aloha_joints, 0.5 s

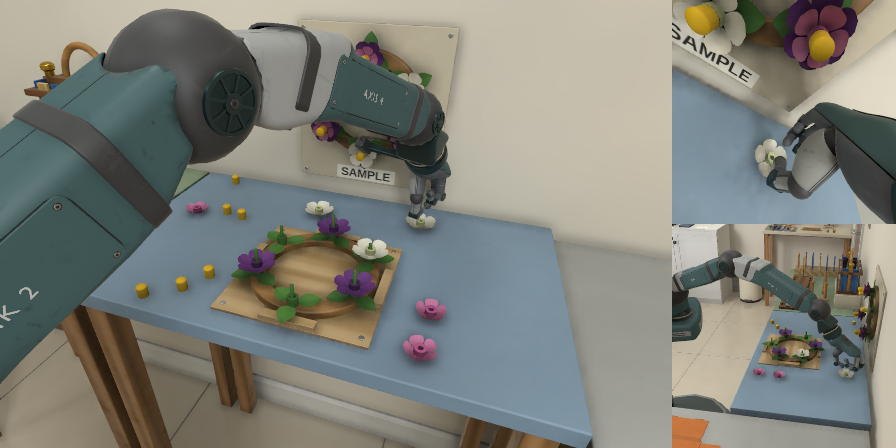R joints 40 55 57 31 0, 651 -469 26, 0 0 -100, 77 -64 -1, 9, tips 17 29 106, 18 64 108, 6 44 74. Torso joints 487. Base. Camera -1 -280 407, 85 -4 -52, -4 -100 2
[0.691, 0.959, 1.001, 0.542, 0.001, 0.10, 0.017, 0.029, 0.106, 0.018, 0.064, 0.108, 0.006, 0.044, 0.074, 0.487, 0.000, 0.000, 0.000]

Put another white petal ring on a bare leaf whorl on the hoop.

[0.690, 0.972, 1.025, 0.501, 0.003, 0.10, 0.017, 0.029, 0.106, 0.017, 0.065, 0.108, 0.006, 0.044, 0.075, 0.487, 0.000, 0.000, 0.000]
